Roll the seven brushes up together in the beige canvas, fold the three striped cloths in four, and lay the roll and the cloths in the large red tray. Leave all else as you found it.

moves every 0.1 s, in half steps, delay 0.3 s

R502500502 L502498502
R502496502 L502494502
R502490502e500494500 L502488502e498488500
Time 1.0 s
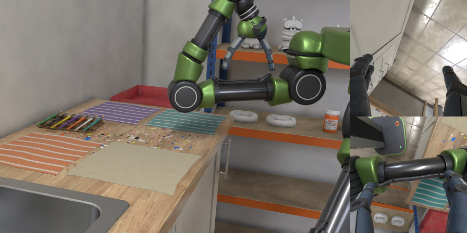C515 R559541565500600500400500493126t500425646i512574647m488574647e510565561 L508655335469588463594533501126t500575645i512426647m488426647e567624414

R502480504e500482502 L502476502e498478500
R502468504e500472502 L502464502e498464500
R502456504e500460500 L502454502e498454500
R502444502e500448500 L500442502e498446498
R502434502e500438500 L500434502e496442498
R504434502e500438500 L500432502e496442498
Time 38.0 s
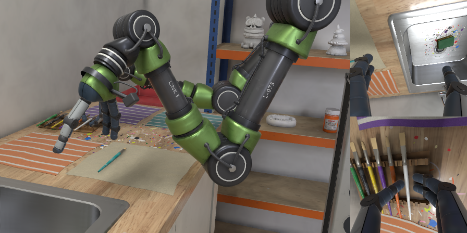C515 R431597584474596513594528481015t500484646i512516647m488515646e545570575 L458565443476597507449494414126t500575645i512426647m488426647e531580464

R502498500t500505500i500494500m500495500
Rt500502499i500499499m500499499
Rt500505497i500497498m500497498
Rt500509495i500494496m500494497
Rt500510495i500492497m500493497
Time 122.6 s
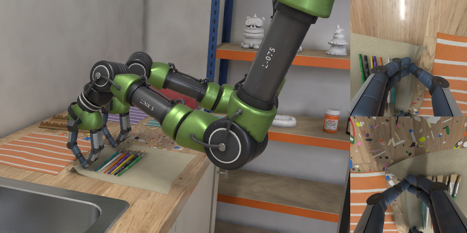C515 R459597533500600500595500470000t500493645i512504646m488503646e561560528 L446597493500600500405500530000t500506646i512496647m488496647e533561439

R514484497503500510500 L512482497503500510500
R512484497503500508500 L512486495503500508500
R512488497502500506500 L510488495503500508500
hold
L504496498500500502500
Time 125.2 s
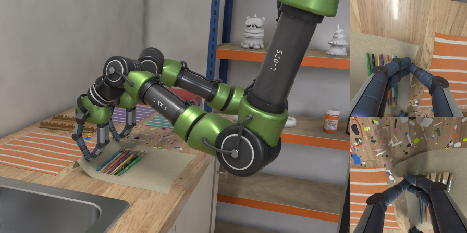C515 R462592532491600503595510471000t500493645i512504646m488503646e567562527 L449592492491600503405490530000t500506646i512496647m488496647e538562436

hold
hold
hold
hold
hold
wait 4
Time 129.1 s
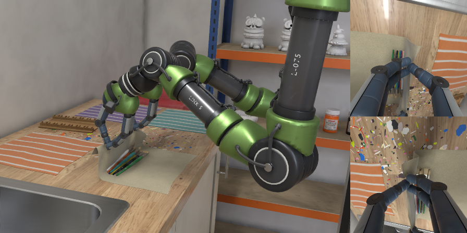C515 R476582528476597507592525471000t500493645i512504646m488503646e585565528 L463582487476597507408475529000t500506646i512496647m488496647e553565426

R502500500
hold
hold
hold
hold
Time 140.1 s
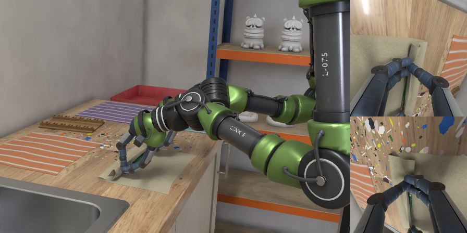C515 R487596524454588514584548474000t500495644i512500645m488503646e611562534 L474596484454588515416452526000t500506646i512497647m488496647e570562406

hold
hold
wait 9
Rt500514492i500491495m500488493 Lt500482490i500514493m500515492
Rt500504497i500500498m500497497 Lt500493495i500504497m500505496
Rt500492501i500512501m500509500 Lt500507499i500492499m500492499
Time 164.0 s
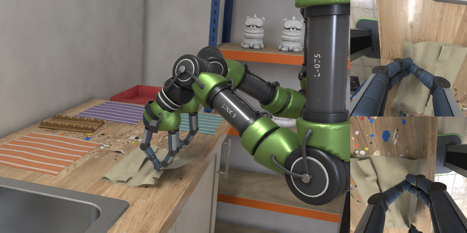C515 R508590517500600500595500470000t500495644i512503646m488503646e603564532 L494590477500600500404500530000t500507645i512499646m488497647e566564412

R504516494500512498500i500511500m500511500
R504518496500512498500t500496500
R506518496
R506520498
R504520500
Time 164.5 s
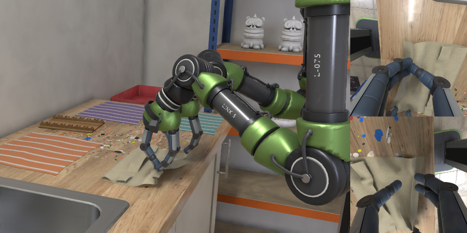C515 R508593515502600500592498462025t500478646i512520647m488520647e602564532 L494590477500600500404500530000t500507645i512499646m488497647e566564412

R504520500
R504518500
R502516500
R502512500
R502508500
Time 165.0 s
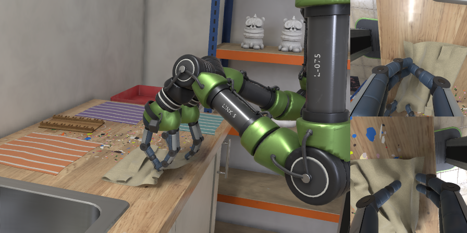C515 R509597515502600499591498459027t500477645i512521647m488521646e603564532 L494590477500600500404500530000t500507645i512499646m488497647e566564412

R502506500
hold
hold
hold
hold
hold
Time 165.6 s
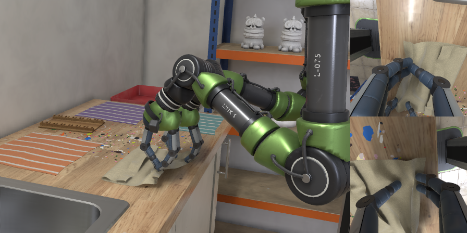C515 R509599515502600499591498459026t500478645i512521647m488521646e604564532 L494590477500600500404500530000t500507645i512499646m488497647e566564412

Ri500501500
Rt500499501
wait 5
Rt500505500i500495500m500495500
hold
Rt500505500i500495500
Rt500505500i500495500m500495500
Rt500504500i500495500m500495500
Rt500504500i500495500m500495500
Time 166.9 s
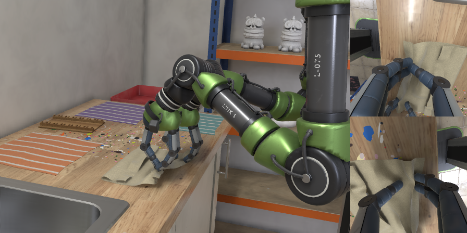C515 R509599515501600500591499459021t500481645i512519647m488518647e604564533 L494590477500600500404500530000t500507645i512499646m488497647e566564412

Rt500504500i500495500m500495500
Rt500504500i500495500m500495500
Rt500504500i500495500m500495500
Rt500504500i500495500m500495500
Rt500504500i500495500m500495500
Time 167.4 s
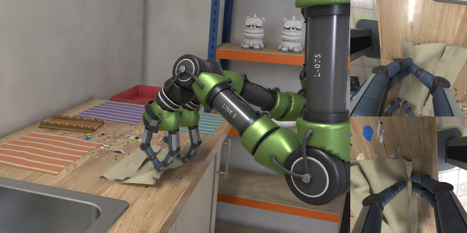C515 R509599515502600499591498459006t500488645i512511646m488511647e604564533 L494590477500600500404500530000t500507645i512499646m488497647e566564412

Rt500504500i500495500m500495500
Rt500504500i500495500m500495500
Rt500504500i500495500m500495500
Rt500503499i500498499m500497499
Rt500507497i500494497m500494497
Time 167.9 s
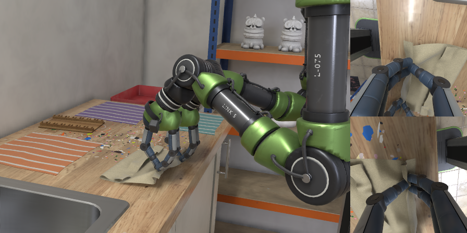C515 R509599515502600499591498459000t500492645i512505647m488505647e604564532 L494590477500600500404500530000t500507645i512499646m488497647e566564412

R502506500t500511495i500492496m500491496
hold
Rt500510496
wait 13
R502502500t500512495i500491496m500490496
R502498500t500517491i500486493m500486493
R502492500t500520489i500484492m500483492
R502484500
R500478500
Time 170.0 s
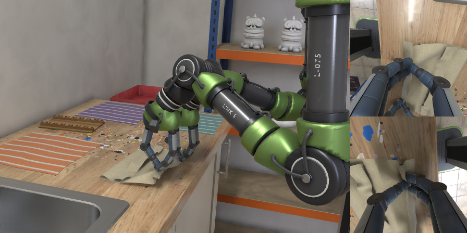C515 R509599515502600499591498459000t500493646i512504647m488504647e604564532 L494590477500600500404500530000t500507645i512499646m488497647e566564412

R500474500500496502500m500484492
R498474500500494502500
R498476502500492502500
R496476502502492502500
R496476502500494502500
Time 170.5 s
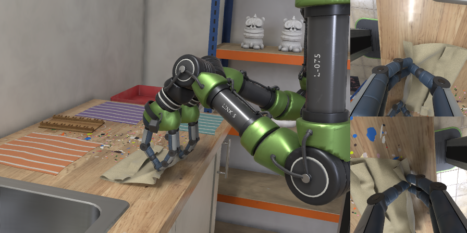C515 R509596515502600499591498459000t500493645i512504647m488504647e603564532 L494590477500600500404500530000t500507645i512499646m488497647e566564412

R496480502500494502500
R496484502
hold
hold
hold
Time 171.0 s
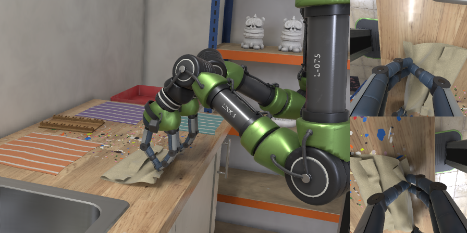C515 R508591516501600500593499464000t500493645i512504647m488504647e602564532 L494590477500600500404500530000t500507645i512499646m488497647e566564412

hold
hold
hold
hold
hold
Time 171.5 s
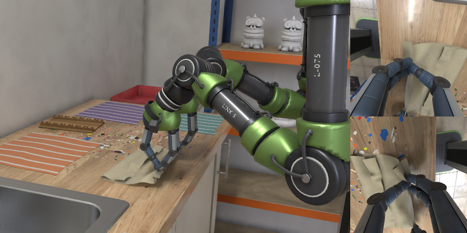C515 R507590516500600500594500465000t500493645i512504647m488504647e601564531 L494590477500600500404500530000t500507645i512499646m488497647e566564412

hold
hold
hold
hold
hold
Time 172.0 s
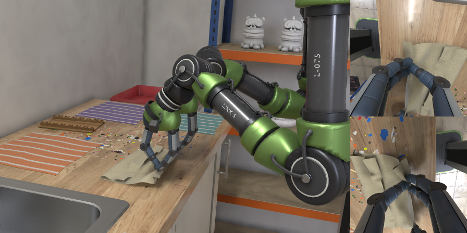C515 R507590516500600500594500465000t500493645i512504647m488504647e601564531 L494590477500600500404500530000t500507645i512499646m488497647e566564412

R500496500 L500496500
R498492500500498500500 L496492500
R494488502 L492488503
R490484503500496500500 L488484503
R488482505 L486482503
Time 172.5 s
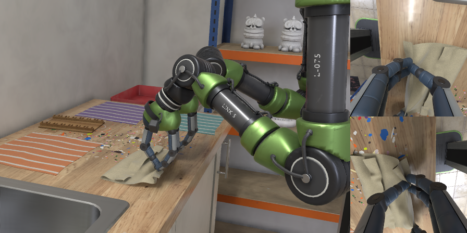C515 R507590516500600500594500465000t500493645i512504647m488504647e601564531 L494590477500600500404500530000t500507645i512499646m488497647e566564412

R486482505500496500500 L484480503
R484482505 L482480505
R484482505 L482482505
R484482505500496500500 L482484505
R484482507 L482484505
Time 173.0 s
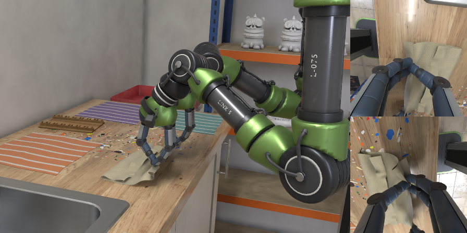C515 R505587516500600500594500467000t500493645i512504647m488504647e598564530 L492588477500600500404500530000t500507645i512499646m488497647e564564415

R484484507500496500500 L482484505
R484486507500498498500 L482484505500500498500
R482486505500498496500 L480486505500500496500
R482486505500500494500 L480486505498500494500
R482486505498500494500 L478486507497500492500
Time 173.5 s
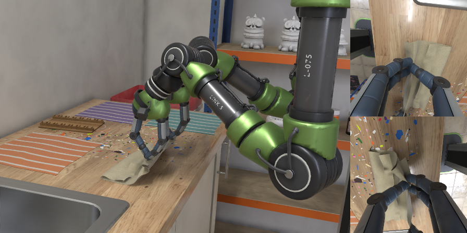C515 R501584518500600500595499469000t500493645i512504647m488504647e594565529 L488584478500600500404500530000t500507645i512499646m488497647e560565419

R480486505498500494500 L478486507497500492500
R480488505497500492500 L478488507497500492500
R480490507497500492500 L478490505497500492500
R480490507497500492500 L478492505497500492500
R480492507497500492500 L476492508498500494500
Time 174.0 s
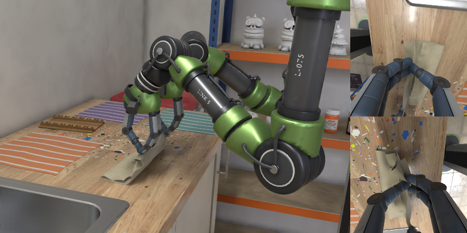C515 R497581519504600499595496470000t500493645i512504647m488504647e587565528 L483581480504600499405505530000t500507645i512499646m488497647e554565424

R478494505 L476494508498500494500
R478496507498500494500 L476494508498500494500
R476496508500500494500 L478496507498500494500
R478496507500500494500 L478496507500500494500
R482496505500500494500 L482498505
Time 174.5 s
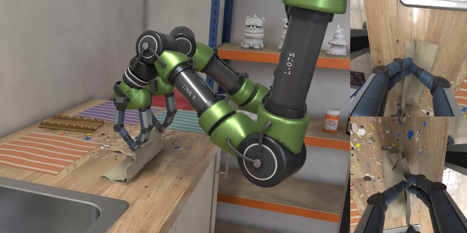C515 R493579521510599497595490470000t500493645i512504647m488504647e579564527 L478580481510599497405510529000t500507645i512499646m488497647e548564430

R488498503 L486498503500500496500
R494498502 L492498503
hold
L500498500
hold
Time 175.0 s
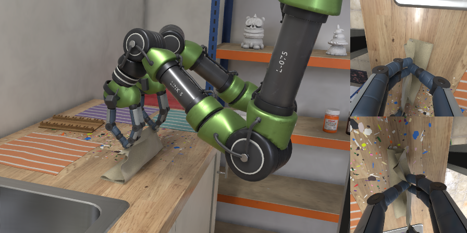C515 R489579522514599496594486470000t500493645i512504647m488504647e572563526 L474579483513599496405514529000t500507645i512499646m488497647e542563433

hold
hold
hold
hold
hold
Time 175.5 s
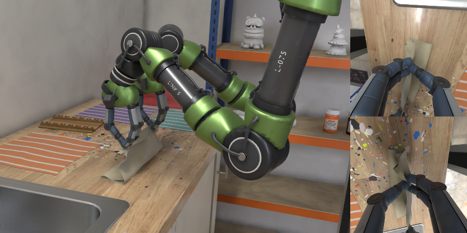C515 R488579522514599496594485470000t500493645i512504647m488504647e572563526 L473579483514599496406515529000t500507645i512499646m488497647e542563434

hold
R502500500498500500500
hold
hold
hold
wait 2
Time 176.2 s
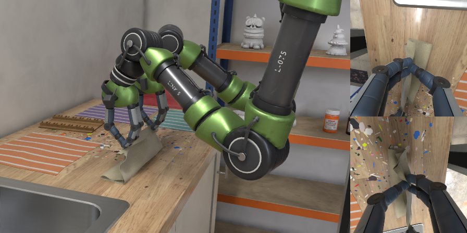C515 R488579522514599495594485470000t500493645i512504647m488504647e572563526 L473579483514599496406515529000t500507645i512499646m488497647e542563434

hold
hold
hold
hold
hold
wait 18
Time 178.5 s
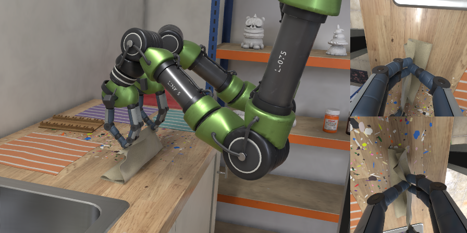C515 R488579522514599495594485470000t500493645i512504647m488504647e572563527 L473579483514599496406515529000t500507645i512499646m488497647e542563434

hold
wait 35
R498498500500500498500 L498500500
R494500500 L494500502498500498500
R488502503500500494500 L488502505498500494500
R484504505497500492500 L482504505497500492500
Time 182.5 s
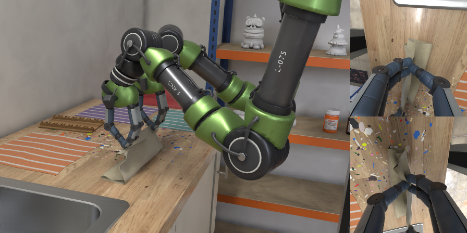C515 R488579522514599495594485470000t500493645i512504647m488504647e572563527 L473579483514599496406515529000t500507645i512499646m488497647e542563434

R480504507497500490500 L478506505497500490500
R480506507497500490500 L478506507497500490500
R480506507497500490500 L478506507497500490500
R482508505497500490500 L478506507497500490500
R482510505495500490500 L478510505497500490500
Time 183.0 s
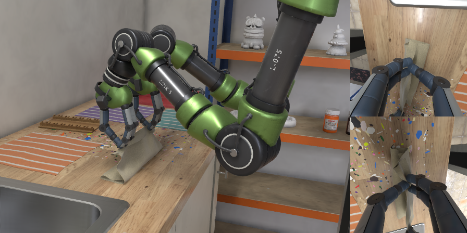C515 R485580523519598494593480471000t500493645i512504647m488504647e567562526 L470580484519598494406520529000t500507645i512499646m488497647e538562436

R482510505495500490500 L478510505497500490500
R482510505497500490500 L480512505497500490500
R482512507497500490500 L480512507497500490500
R482514505497500492500 L480514505497500490500
R482514505497500492500 L480514505497500492500
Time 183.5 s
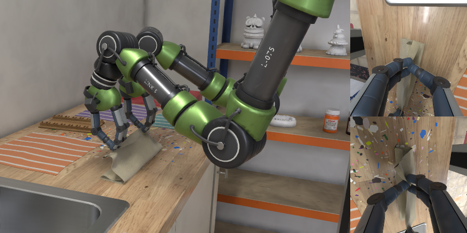C515 R481582524526596492592473471000t500493645i512504647m488504647e561560527 L466582485526596492408527529000t500507645i512499646m488497647e532560440

R484514505497500492500 L482514505495500492500
R486516505497500490500 L484516505495500492500
R486516505497500490500 L484516505497500490500
R486518505497500490500 L484518505497500490500
R486518505497500492500 L484518505497500490500
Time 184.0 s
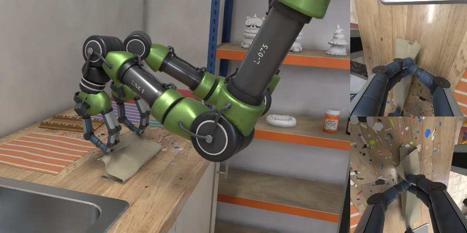C515 R477585525533594490590466472000t500493645i512504647m488504647e555559527 L461585487533594490410534528000t500507645i512499646m488497647e526558443

R486520505495500492500 L486520505497500492500
R488520505497500492500 L488520503498500494500
R490520503497500492500 L488520503498500494500
R490520503498500494500 L490520503498500494500
R492522503498500494500 L490520503500500494500
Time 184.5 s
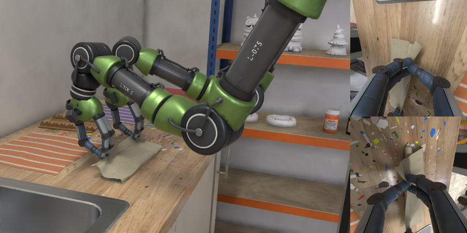C515 R474589526539591488587459473000t500493645i512504647m488504647e551556528 L458589488539591488413541527000t500507645i512499646m488497647e521556445

R492522503498500494500 L490522503500500494500
R492522503498500494500 L492522503500500494500
R494518502 L494518502498500494500
R498512502 L496512502
R500506500
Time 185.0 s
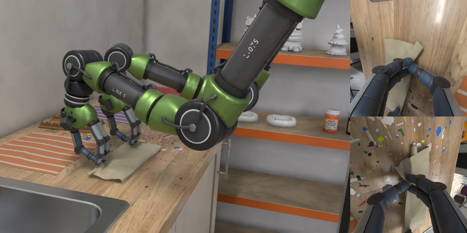C515 R472594527544589486585454474000t500493645i512504647m488504647e547555529 L455594488544589486415546527000t500507645i512499646m488497647e518554446

R502502500500500500500
hold
hold
hold
hold
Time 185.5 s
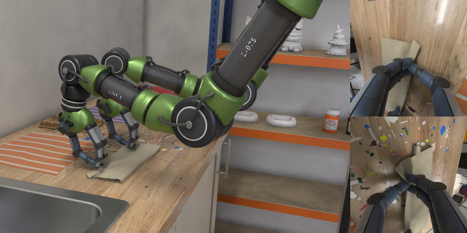C515 R471596527545588486584452474000t500493645i512504647m488504647e546554529 L454596489546588486416548526000t500507645i512499646m488497647e516553447

hold
R502498500502500504500 L502500498502500504500
R502498500503500508500 L504498498503500510500
R504498498505500514500 L504498498505500516500
R506500498505500520500 L504498500505500520500
R506498498508500524500 L504498500508500524500
R506498500508500528500 L506498500508500528500
R504498500510500529500 L506500498510500529500
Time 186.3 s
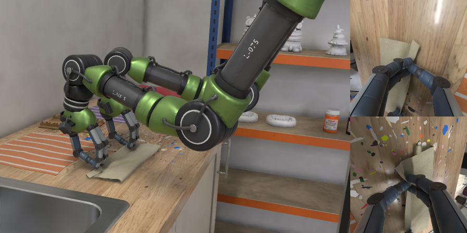C515 R471596527541590487586457473000t500493645i512504647m488504647e547555529 L454596489540591487414542527000t500507645i512499646m488497647e519554446

R506500498510500529500 L506500498510500529500
R506502498510500529500 L504500498510500529500
R506502498510500529500 L504500498510500529500
R504502500508500530500 L506502498508500530500
R504502500508500530500 L506502498508500530500
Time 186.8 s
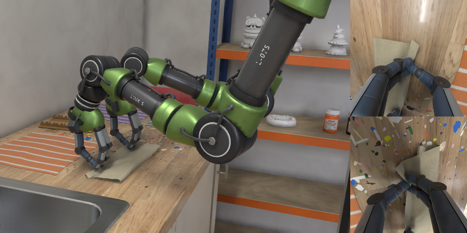C515 R471596527523597493593476471000t500493645i512504647m488504647e557559528 L455596489522597493407523529000t500507645i512499646m488497647e528559442

R504502500510500531500 L506502500508500530500
R506502498510500531500 L504502500510500531500
R506502498510500531500 L504504500510500531500
R506504498510500529500 L506504498510500529500
R506504500508500530500 L506504498510500529500
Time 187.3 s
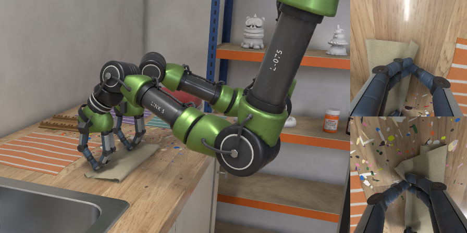C515 R471597527501600500595499470000t500493645i512504647m488504647e569563527 L455597489501600499405502530000t500507645i512499646m488497647e538562436

R504504500508500528500 L506504498510500527500
R504504500508500524500 L504506498508500524500
R504504498507500520500 L504504500505500520500
R504504500505500516500 L502504500505500516500
R502502500503500512500 L502502498503500512500
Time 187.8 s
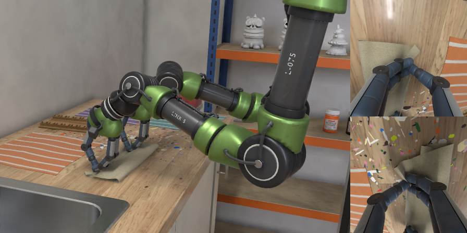C515 R471598527481598506593520471000t500493645i512504647m488504647e582565527 L455598489481598506407480529000t500505644i512500645m488497647e548564429

hold
L502500500
hold
hold
hold
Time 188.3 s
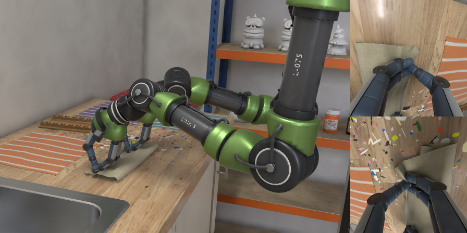C515 R471598527472596509591529471000t500493645i512504647m488504647e587565528 L455598489472596509409471529000t500505644i512500645m488497647e553565425

hold
hold
Lt500508500
hold
Lt500509500
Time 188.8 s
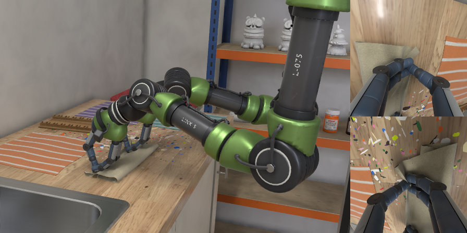C515 R471598527472596509591529471000t500493645i512504647m488504647e587565528 L455598489472596509409470529000t500505644i512500645m488497647e553565425

Lt500511500
Lt500512501
Lt500513501
Lt500511501
hold
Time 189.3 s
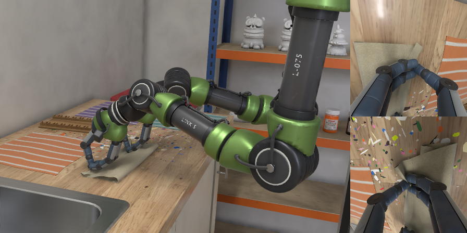C515 R471598527472596509591529471000t500493645i512504647m488504647e587565528 L455599489472596508409470529000t500519645i512509641m488509641e553565425

Lt500504500
hold
hold
hold
hold
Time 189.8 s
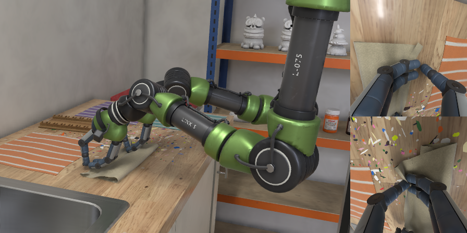C515 R471598527472596509591529471000t500493645i512504647m488504647e588565528 L455599489472596509409470529003t500532646i512512639m488512639e553565425

Rt500503497
Rt500492499
Rt500492499
Rt500490500
Rt500488501
